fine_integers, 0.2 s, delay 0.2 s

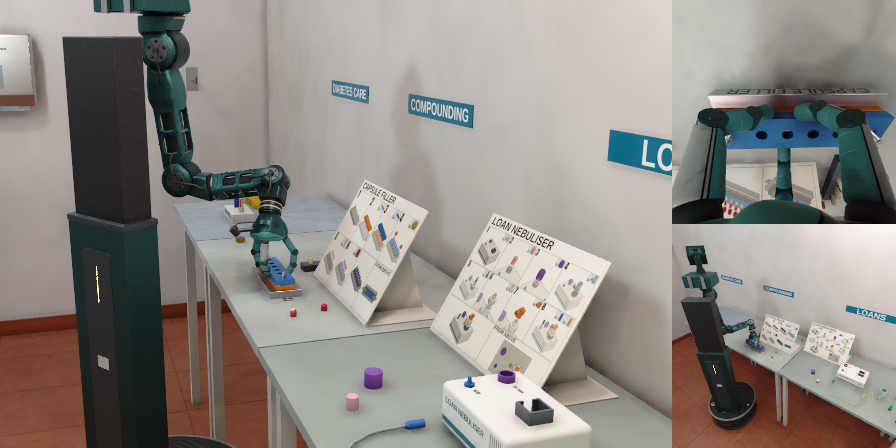R 156 -291 46, 3 2 -100, 89 45 4, 46, tips 0 -22 148, 19 11 148, -43 25 152. Base. Camera -1305 -1664 655, 76 60 -23, 62 -78 0
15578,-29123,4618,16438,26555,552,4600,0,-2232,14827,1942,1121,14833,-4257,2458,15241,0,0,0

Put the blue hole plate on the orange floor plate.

15596,-29192,4825,16517,26523,564,5280,0,-4241,15233,3540,2020,15236,-3560,2060,15248,-20,0,-6
